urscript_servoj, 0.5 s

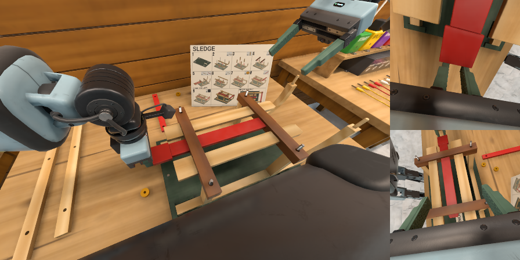R joints 153 78 -101 96 -38 92 119, 430 -356 370, -1 71 -71, 100 1 0, 96. L joints 131 22 -95 117 -80 84 4, 391 40 182, 0 0 -100, -100 -1 0, 22. Torso joints 379. Base. Head -20 52. Camera 195 -26 514, 58 -21 -79, -34 -94 0
servoj([2.6696, 1.3582, -1.7598, 1.6827, -0.6687, 1.6134, 2.0698]) # right
rq_move(33) # right
servoj([2.2945, 0.3797, -1.6666, 2.0375, -1.3951, 1.4692, 0.0758]) # left
rq_move(205) # left
set_torso([0.379])
set_base([0.000, 0.000, 0.0000])
set_head([-0.3482, 0.9080])

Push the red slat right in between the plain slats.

servoj([2.6697, 1.3577, -1.7598, 1.6832, -0.6686, 1.6126, 2.0704]) # right
servoj([2.3001, 0.2299, -1.6702, 1.9241, -1.3821, 1.4521, 0.1090]) # left
